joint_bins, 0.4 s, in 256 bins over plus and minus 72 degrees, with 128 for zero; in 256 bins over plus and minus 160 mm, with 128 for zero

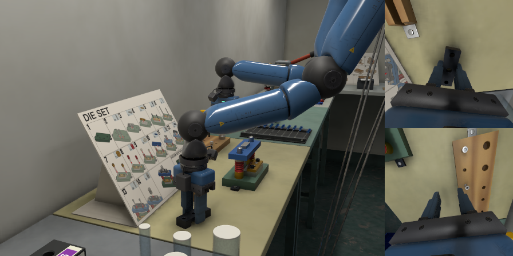R joints -1 8 90 0 -98 108, 486 -207 102, 0 0 -100, 96 -29 0, 42. L joints 12 22 55 0 -77 42, 540 314 15, 0 0 -100, -81 59 0, 30. Torso joints 807. Base. Camera 440 1158 450, 12 -96 -25, -99 -12 0

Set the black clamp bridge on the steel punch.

128 128 128 128 128 128 115 126 122 149 128 114 134 0 128 128 128 128
